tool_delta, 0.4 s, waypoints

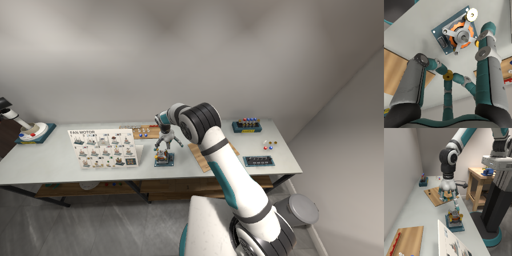R -160 795 529, 1 100 0, -16 0 99, 16, tips 0 -16 132, 95 -31 143, 10 13 132, -9 13 132, -89 -29 145. Base. Camera 1808, 0 76 65, 100 0 0

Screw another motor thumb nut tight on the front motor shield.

R530499538500501503485t500506496i504499496m496496496r503495496l500500500 B500500500
